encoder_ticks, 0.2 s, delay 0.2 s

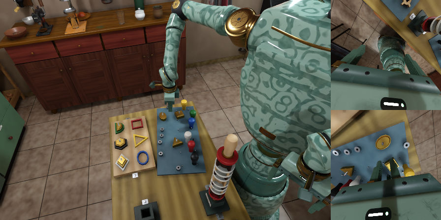R joints 54 94 -98 122 76 -57 96, 229 -447 88, 0 0 -100, -67 -74 0, 22. L joints 90 45 -104 142 102 -99 129, 282 157 220, 4 0 -100, 0 -100 0, 110. Torso joints 384. Base. Camera 687 140 810, -42 -58 -70, -78 63 -6
2660,3121,934,3438,2913,1404,3139,22,3072,2559,861,3666,3208,922,3521,110,384,0,0,2048

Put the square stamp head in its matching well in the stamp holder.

2607,3123,882,3491,2755,1449,3230,22,3072,2559,861,3666,3208,922,3522,110,384,0,0,2048
